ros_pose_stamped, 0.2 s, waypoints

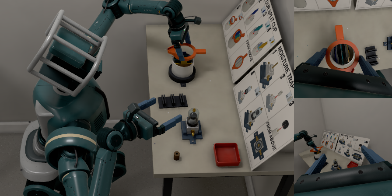R 352 -195 1219, 79 59 -12, 61 -77 20, 110. L 483 328 990, 29 -11 -95, -34 -94 0, 100. Base. Camera 248 -1083 2274, 4 66 -75, 100 -4 1
right_pose: {position: {x: 0.3517, y: -0.1955, z: 1.2188}, orientation: {x: -0.682, y: -0.308, z: -0.647, w: 0.144}}
right_gripper: {position: 0.1100}
left_pose: {position: {x: 0.4826, y: 0.3279, z: 0.9897}, orientation: {x: 0.972, y: -0.170, z: 0.157, w: 0.030}}
left_gripper: {position: 0.1000}
base: {forward: 0.0000, left: 0.0000, turn_left: 0.000}

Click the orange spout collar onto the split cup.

right_pose: {position: {x: 0.3519, y: -0.1956, z: 1.2187}, orientation: {x: -0.682, y: -0.308, z: -0.647, w: 0.143}}
left_pose: {position: {x: 0.4807, y: 0.3259, z: 0.9837}, orientation: {x: 0.972, y: -0.173, z: 0.155, w: 0.030}}
left_gripper: {position: 0.0903}
base: {forward: 0.0000, left: -0.0001, turn_left: 0.000}
